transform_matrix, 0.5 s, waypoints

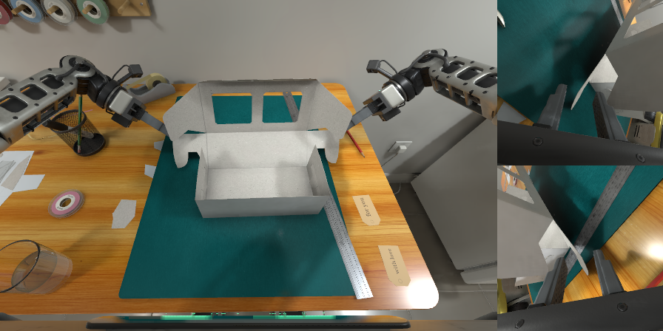R 512 -248 828, -23 75 -62, 69 -32 -65, 36. L 495 204 829, -19 -77 -61, -67 -36 65, 36. Base. Head 0 54. Camera 113 0 1214, 58 0 -81, 0 -100 0
right matrix: 0.688 0.687 -0.232 0.512 0.577 -0.325 0.749 -0.248 0.439 -0.650 -0.620 0.828; gripper: 0.036
left matrix: 0.723 -0.665 -0.188 0.495 -0.530 -0.359 -0.768 0.204 0.443 0.655 -0.612 0.829; gripper: 0.036
base: 0.000 0.000 0.000
head: -0.002 0.951

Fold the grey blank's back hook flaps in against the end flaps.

right matrix: 0.666 0.696 -0.270 0.505 0.583 -0.259 0.770 -0.233 0.466 -0.670 -0.578 0.817; gripper: 0.008
left matrix: 0.701 -0.678 -0.220 0.489 -0.542 -0.305 -0.783 0.189 0.464 0.668 -0.582 0.820; gripper: 0.008
